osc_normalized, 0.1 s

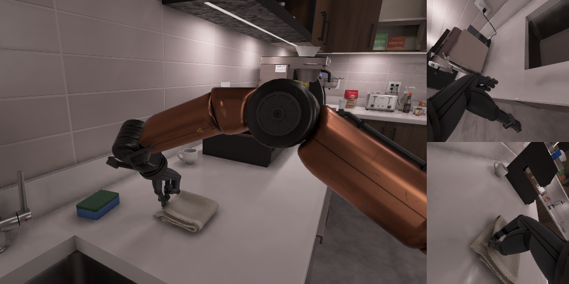R 364 -651 40, -1 1 -100, -71 -70 0, 0, tips 12 31 105, 14 43 105, 5 37 55, -8 34 50. L 537 51 121, 0 0 -100, -100 0 0, 81, tips 13 10 103, 18 -89 104, 3 -89 105, -11 -90 102. Camera 417 -61 372, -28 -92 -28, -96 28 3

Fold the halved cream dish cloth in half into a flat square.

[0.000, 0.000, 0.000, 0.000, 0.000, 0.000, 1.00, 0.000, 0.000, 0.000, 0.000, 0.000, 0.000, 0.000, 0.003, -0.006, 0.000, 0.006, -0.006, 0.000, 0.000, 0.000, 0.000, 0.000, 0.000, -1.00, 0.000, 0.000, 0.000, 0.000, 0.000, 0.000, 0.000, 0.000, 0.000, 0.000, 0.000, 0.000]
